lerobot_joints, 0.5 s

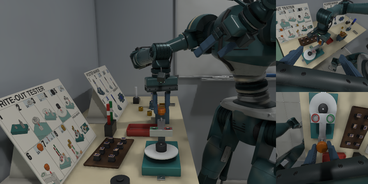R joints 69 24 -78 109 -107 99 8, 384 -47 162, 0 0 -100, 96 -28 0, 31. L joints 33 54 -4 141 -79 81 -10, 322 133 370, 24 -76 -61, -97 -25 -6, 110. Torso joints 457. Base. Camera 804 661 402, -41 -89 -20, -90 43 -3
{"right_j1.pos": 68.7, "right_j2.pos": 24.2, "right_j3.pos": -78.0, "right_j4.pos": 109.2, "right_j5.pos": -107.3, "right_j6.pos": 98.9, "right_j7.pos": 8.0, "right_grip.pos": 28, "left_j1.pos": 32.5, "left_j2.pos": 54.4, "left_j3.pos": -4.5, "left_j4.pos": 141.4, "left_j5.pos": -78.7, "left_j6.pos": 80.8, "left_j7.pos": -9.7, "left_grip.pos": 100, "t1.pos": 457.1, "forward.pos": 0.0, "left.pos": 0.0, "turn_left.pos": 0.0}

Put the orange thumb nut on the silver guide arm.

{"right_j1.pos": 68.6, "right_j2.pos": 23.9, "right_j3.pos": -78.3, "right_j4.pos": 109.0, "right_j5.pos": -107.6, "right_j6.pos": 98.7, "right_j7.pos": 7.5, "right_grip.pos": 0, "left_j1.pos": 32.5, "left_j2.pos": 54.4, "left_j3.pos": -4.5, "left_j4.pos": 141.4, "left_j5.pos": -78.7, "left_j6.pos": 80.8, "left_j7.pos": -9.7, "left_grip.pos": 100, "t1.pos": 457.1, "forward.pos": 0.1, "left.pos": -0.1, "turn_left.pos": 0.0}
